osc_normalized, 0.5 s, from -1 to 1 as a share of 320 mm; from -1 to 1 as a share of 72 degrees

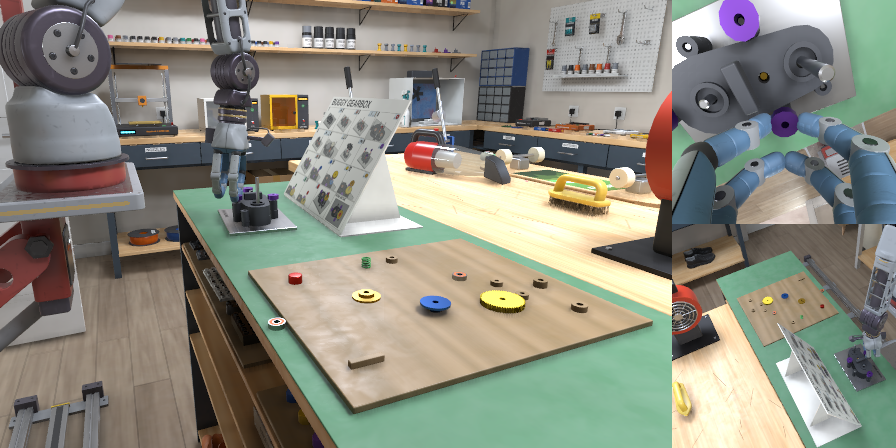R 496 136 70, -12 -3 -99, -41 -91 8, 18, tips 18 -16 147, 18 18 146, -18 6 144, -18 -6 143. Base. Camera 287 -894 289, 40 88 -27, 91 -41 0

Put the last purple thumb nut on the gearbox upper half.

[0.001, 0.002, 0.000, 0.000, -0.001, -0.019, 0.66, -0.002, -0.038, 0.012, 0.000, 0.054, 0.017, 0.000, 0.019, 0.007, 0.000, -0.020, 0.007, 0.000, 0.000, 0.000]
